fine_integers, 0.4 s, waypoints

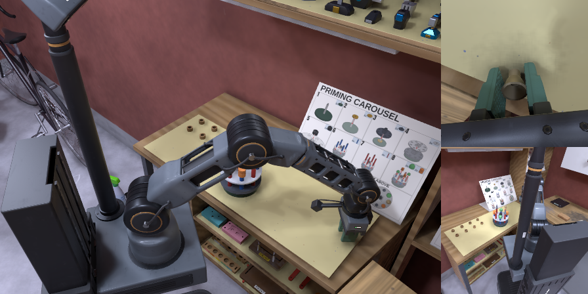R 591 -110 32, -1 0 -100, 29 96 0, 25. Base. Camera 79 -675 922, 19 74 -64, 97 -26 -2
59091,-11021,3181,-4609,-30967,-5,2542,0,0,0

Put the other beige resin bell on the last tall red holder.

58205,-9853,8058,-4612,-30971,-6,1349,1,2,0
